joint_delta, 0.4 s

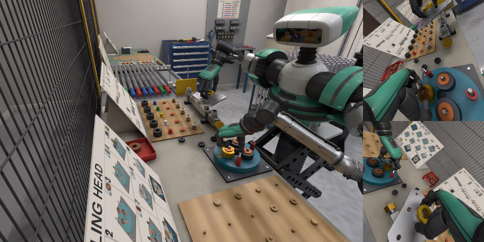R joints 112 78 -78 139 86 -73 38, 406 -167 155, 0 1 -100, 90 44 0, 39, tips 16 19 124, 24 73 125, 6 74 125, -10 43 55, -22 42 51. L joints 55 53 -39 122 77 -76 -5, 456 114 49, 0 0 -100, -50 87 0, 24, tips 17 -20 107, 17 -74 108, 7 -43 74, -10 -40 66, -22 -38 59. Torso joints 191. Base. Camera 807 591 480, -29 -83 -48, -95 32 1

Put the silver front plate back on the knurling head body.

R501499501500501499500485t503533489i498483496m499483494r500500500l500500500 L564497537496561433518499t500500500i500500500m500500500r500500499l501499500 B500500500
